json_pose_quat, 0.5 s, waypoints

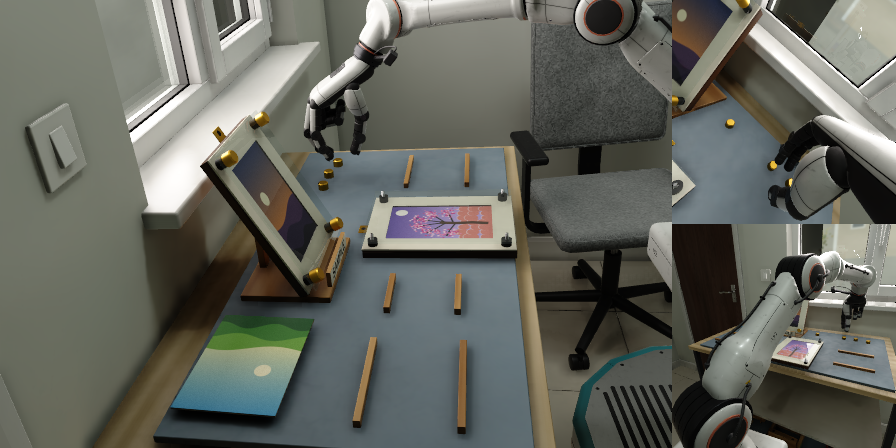R 800 -236 105, -3 1 -100, 99 10 -3, 35, tips 21 38 177, 34 95 178, 9 95 178, -14 57 94, -31 56 84. Base. Camera 647 1109 632, 12 -88 -47, -99 -8 -10
{"arm": {"position": [0.800, -0.236, 0.105], "rotation": [0.013, -0.671, -0.742, 0.008], "gripper": 0.035, "thumb": [0.021, 0.038, 0.177], "index": [0.034, 0.095, 0.178], "middle": [0.009, 0.095, 0.178], "ring": [-0.014, 0.057, 0.094], "little": [-0.031, 0.056, 0.084]}, "base": [0.000, 0.000, 0.000]}

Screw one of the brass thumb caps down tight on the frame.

{"arm": {"position": [0.851, -0.248, 0.092], "rotation": [0.005, -0.679, -0.734, 0.004], "thumb": [0.022, 0.039, 0.177], "index": [0.034, 0.094, 0.178], "ring": [-0.014, 0.057, 0.093], "little": [-0.030, 0.056, 0.084]}}
